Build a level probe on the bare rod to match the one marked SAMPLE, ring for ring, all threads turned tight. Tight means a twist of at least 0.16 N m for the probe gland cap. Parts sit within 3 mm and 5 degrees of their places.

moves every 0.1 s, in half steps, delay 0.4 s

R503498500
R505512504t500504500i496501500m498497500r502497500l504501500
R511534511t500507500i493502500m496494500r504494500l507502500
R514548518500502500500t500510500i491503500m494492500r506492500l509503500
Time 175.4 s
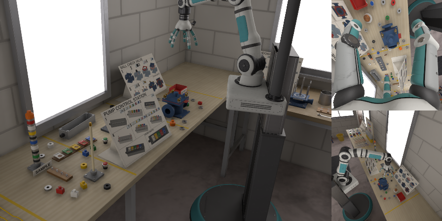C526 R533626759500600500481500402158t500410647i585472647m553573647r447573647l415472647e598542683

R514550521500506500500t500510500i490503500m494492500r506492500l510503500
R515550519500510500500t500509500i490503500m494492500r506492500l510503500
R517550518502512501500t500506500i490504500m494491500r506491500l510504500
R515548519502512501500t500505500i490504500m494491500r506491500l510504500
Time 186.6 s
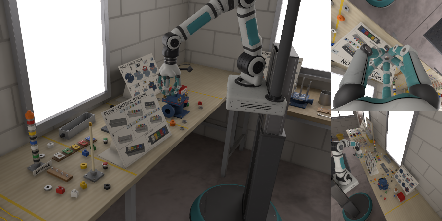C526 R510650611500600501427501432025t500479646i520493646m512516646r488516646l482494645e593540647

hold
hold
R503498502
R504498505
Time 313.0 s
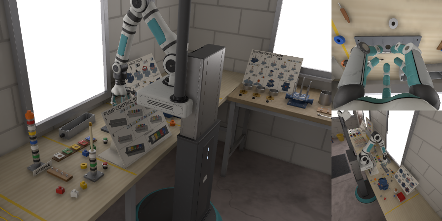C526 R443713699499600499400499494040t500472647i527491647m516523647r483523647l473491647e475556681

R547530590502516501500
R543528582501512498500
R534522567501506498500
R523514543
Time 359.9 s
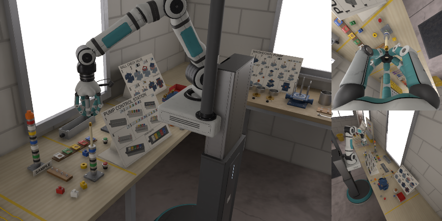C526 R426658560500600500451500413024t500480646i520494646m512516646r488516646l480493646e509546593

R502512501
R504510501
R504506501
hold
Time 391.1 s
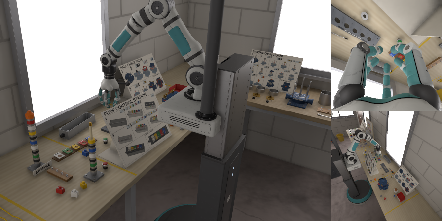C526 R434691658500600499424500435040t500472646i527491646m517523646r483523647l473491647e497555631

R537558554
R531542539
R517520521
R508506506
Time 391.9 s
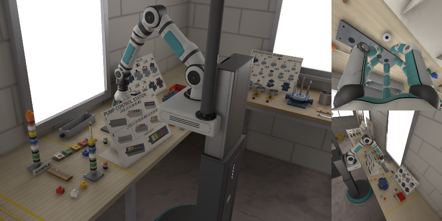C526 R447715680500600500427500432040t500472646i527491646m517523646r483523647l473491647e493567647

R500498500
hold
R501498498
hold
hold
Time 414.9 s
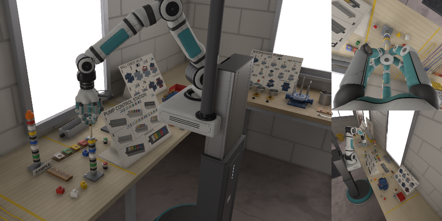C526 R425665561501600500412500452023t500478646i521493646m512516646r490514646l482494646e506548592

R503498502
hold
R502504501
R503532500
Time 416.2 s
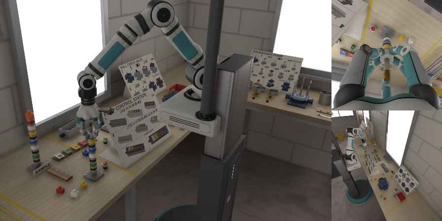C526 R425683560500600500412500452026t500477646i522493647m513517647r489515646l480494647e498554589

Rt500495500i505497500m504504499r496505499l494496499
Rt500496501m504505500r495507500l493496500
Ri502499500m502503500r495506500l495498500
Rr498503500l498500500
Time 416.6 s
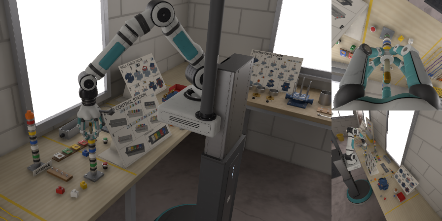C526 R426683560500600500412500452030t500476646i523493646m514519647r487517647l478494647e498553589

R502478501t500499500
R503444502r501499500
R505414504
R506398505500504500500
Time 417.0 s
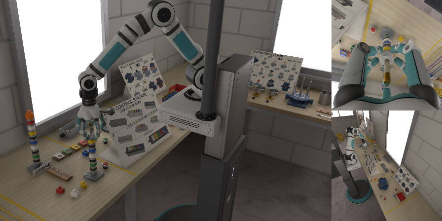C526 R426683560500600500412500452041t500472647i527491646m517523646r482524646l473491646e498553589

R517402521500510500500
R535422550500512500500
R537452554500508500500
R521480529
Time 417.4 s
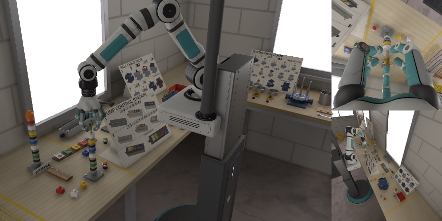C526 R427667561500600500412500453041t500471646i527491646m517523646r483523646l473491646e506548592

hold
hold
hold
hold
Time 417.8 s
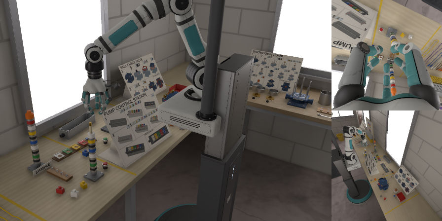C526 R432655570500600499409499458041t500471646i527491646m517523646r483523646l473491646e517542597

R503496502
R503496502
hold
hold
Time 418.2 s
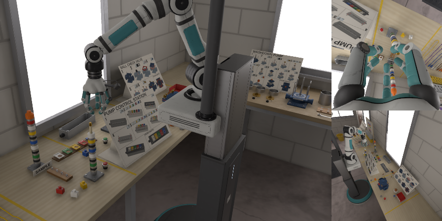C526 R432656569500600500409500458041t500471646i527491646m517523646r483523646l473491646e516542597

R527494541500506500500
R552490580500512500500
R564486597500514500500
R565488596500512500500
R563492592502512501500
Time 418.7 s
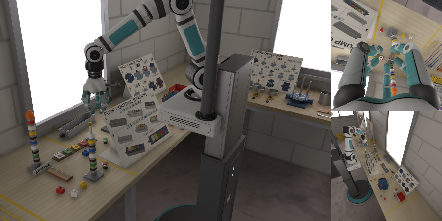C526 R432655570500600500409500458041t500471646i527491646m517523646r483523646l473491646e519541599

R562492593503512500500
R563494595501512498500
R563496595501512498500
R563498595501512498500
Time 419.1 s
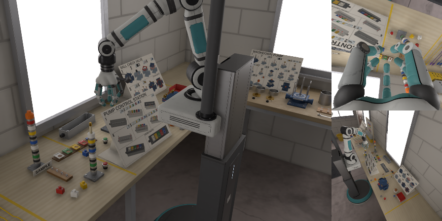C526 R446653591500600499405499467041t500471646i527491646m517523646r483523646l473491646e534537606

R563500595501512498500
R563502595502512501500
R563506595503510500500
R563512595501510498500
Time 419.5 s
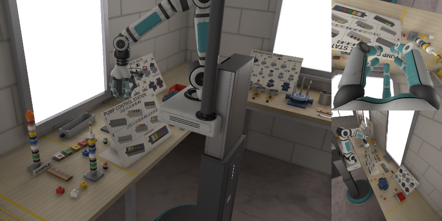C526 R459652611500600500403500476041t500471646i527491646m517523646r483523646l473491646e547536608

R562518593501512498500
R563524592501512498500
R563530589503512500500
R564536587503512500500
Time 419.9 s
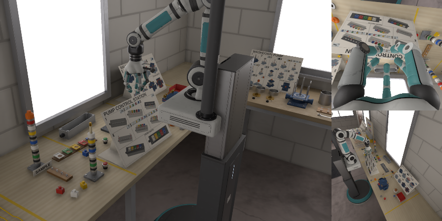C526 R473653631499600500401499484041t500471646i527491646m517523646r483523646l473491646e555536605

R565538586501512498500
R568538586501512498500
R568536586501512498500
R569534584501512498500
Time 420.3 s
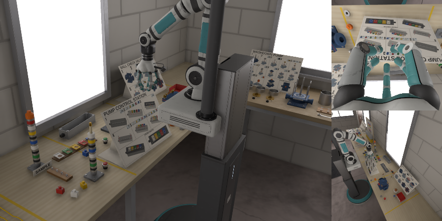C526 R486659650499600499400499494041t500471646i527491646m517523646r483523646l473491646e553536604

R569534584503510500500
R572534584504510498500
R572532584502512497500
R572532584501512498500
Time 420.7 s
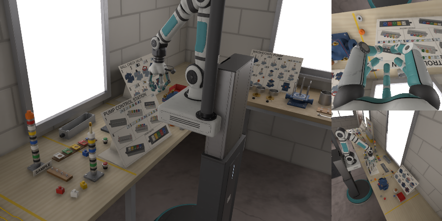C526 R500667668499600499400499503041t500471646i527491646m517523646r483523646l473491646e546536611

R573532582501512498500
R576530582501512498500
R575530583501512498500
R574530580501512498500
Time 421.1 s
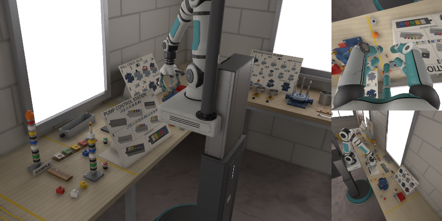C526 R516675685499600499401499511041t500471646i527491646m517523646r483523646l473491646e542538624

R574530580501512498500
R573530582501510498500
R572532581501510498500
R570536580503512500500
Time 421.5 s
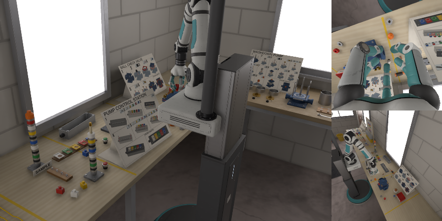C526 R531681703499600499402499520041t500471646i527491646m517523646r483523646l473491646e543542640

R569538581503512500500
R565540583501512498500
R560544582501512498500
R556550581501512498500
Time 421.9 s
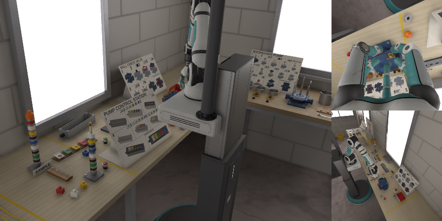C526 R547688720499600499404500528041t500471646i527491646m517523646r483523646l473491646e549550656

R550554579501512498500
R542558580501512498500
R534564580503510500500
R526572578503510500500
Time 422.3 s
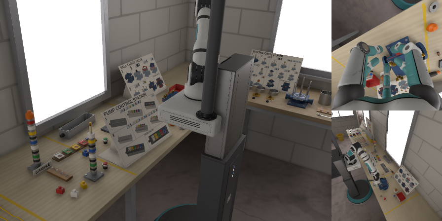C526 R561698738499600499407500537041t500471646i527491646m517523646r483523646l473491646e555563671

R515574572503510500500
R503566558
R497552540
R494528521
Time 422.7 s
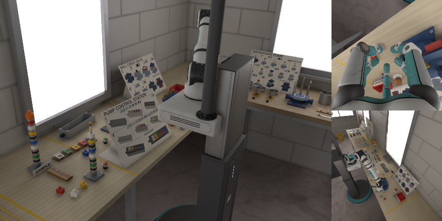C526 R570712756500600499410500544041t500471646i527491646m517523646r483523646l473491646e560582685

hold
hold
R500498497500500500500
hold
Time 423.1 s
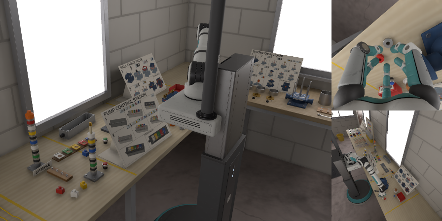C526 R571725768500600500412500547041t500471646i527491646m517523646r483523646l473491646e560596691

hold
hold
hold
hold
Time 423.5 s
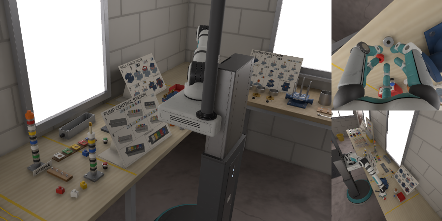C526 R571725768500600500412500547041t500471646i527491646m517523646r483523646l473491646e560597691

R499498494
R498498493
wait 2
R501500498
R505510486
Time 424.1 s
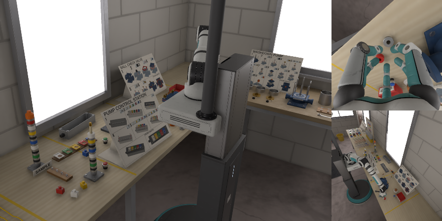C526 R571725768500600500412500547041t500471646i527491646m517523646r483523646l473491646e560596691

R508522476
R508534473
R506540479
R501538488
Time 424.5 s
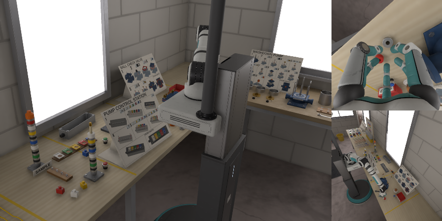C526 R571727767500600500412500547041t500471646i527491646m517523646r483523646l473491646e560596691

R501530496t500501500i499501500m499499500l501500500
R500518497t500505500i496502500m497496500r502497500l504501500
R500508497
Rt500504500i496501500m497496500r502497500l504501500
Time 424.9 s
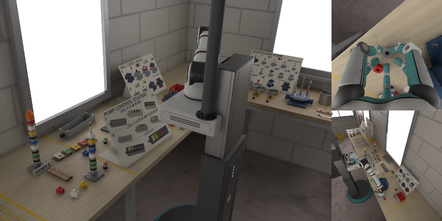C526 R572735763500600500412500547041t500471646i527491646m517523646r483523646l473491646e561599692

Rt500505500i496501500m497496500r503497500l504501500
Ri496501500m497496500r503497500l504501500
Rt500502500i496502500m499498500r503497500l504502500
R501498498t500499500i498501500m500500499r502496500l504502500
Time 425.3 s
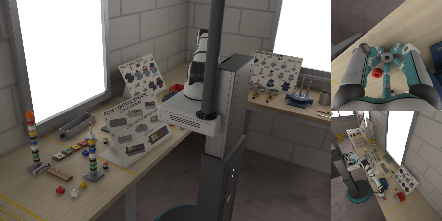C526 R572737763500600500412500547033t500476646i524492646m514520646r485520646l476492646e561601692

R500480497i500500499r502496500l505502500
R499452494t500505498i494502497m496494497r502496498l505501498
R498422483501498498500t500512495i485505492m491487493r508489492l513504492
R494406465500494500500t500516492i479507488m487482489r511484488l518507487
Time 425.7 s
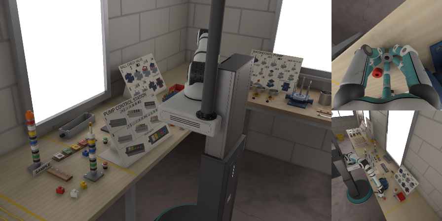C526 R572737763500600500412500547029t500477647i521493647m513519647r488518647l480493647e561601692

R485404448500492500500t500516492i478507487m487481488r512483488l519507487
R475410438500490500500t500516491i477507486m487481487r511483488
R464418432500488500500l519508488
R457424428498486499500
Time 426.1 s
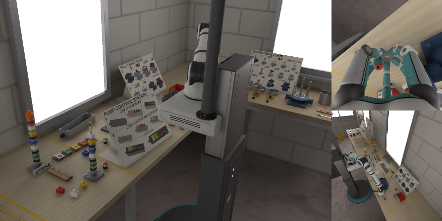C526 R572723759500600500411500546025t500479646i521493646m512518646r489516646l482493646e560588687

R452432425497486500500t500515492m488480487l518508489
R445440424499488502500
R442446422499488502500
R437448421498488499500
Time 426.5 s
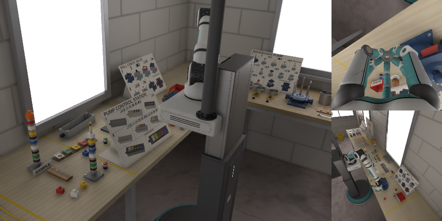C526 R564705745501600501407500538024t500480646i520494646m511518646r489516645l482493645e556567675

R436452420498488499500
R434456421499488502500
R433460420499488502500
R432462422499488502500
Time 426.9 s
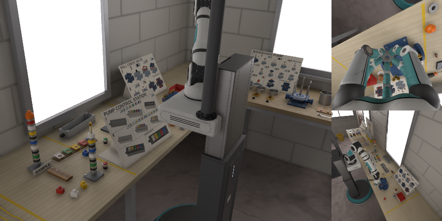C526 R552693728501600501404500529024t500480646i520494646m512518646r489516645l482494645e549553661

R430466420497488500500
R430466420497488500500
R429468422499488502500
R427468421499488502500m488479486r511483489l517509489
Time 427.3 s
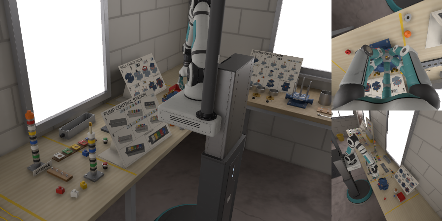C526 R537684711500600501402500520024t500480646i520494646m512518646r489516645l482494645e544544645

R428470419499488502500
R430470420499486502500
R430472420499486502500
R430472420499488502500
